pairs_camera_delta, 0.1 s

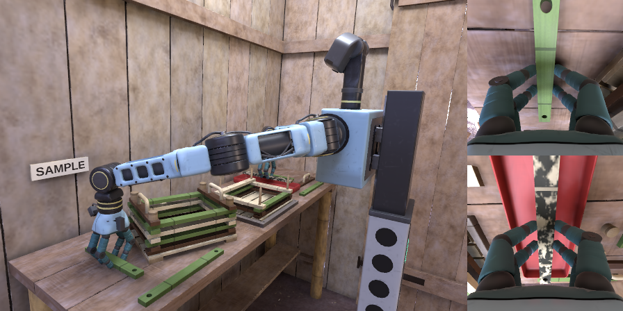R 169 103 1520, -3 98 19, 58 -13 81, 20, tips 18 -17 131, 19 19 131, -19 19 131, -19 -17 130. L -319 270 777, -4 98 19, 56 -13 82, 20, tips 19 18 130, 19 -18 130, -19 -18 131, -19 18 131. Base. Camera 437, 4 -98 -19

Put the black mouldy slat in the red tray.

R: position x=-2 y=+4 z=+1 rotation rx=+0.0 ry=-0.3 rz=+0.2 grip=-15 thumb thumb_x=+0 thumb_y=+16 thumb_z=-7 index index_x=+0 index_y=-24 index_z=-10 middle middle_x=+0 middle_y=-24 middle_z=-11 ring ring_x=+0 ring_y=+22 ring_z=-10 | L: position x=+0 y=+1 z=+0 rotation rx=+0.0 ry=+0.0 rz=+0.1 grip=-15 thumb thumb_x=+0 thumb_y=-13 thumb_z=-4 index index_x=-2 index_y=+23 index_z=-10 middle middle_x=-2 middle_y=+24 middle_z=-11 ring ring_x=-2 ring_y=-24 ring_z=-11 | base forward=+0 left=+0 turn_left=+0.0
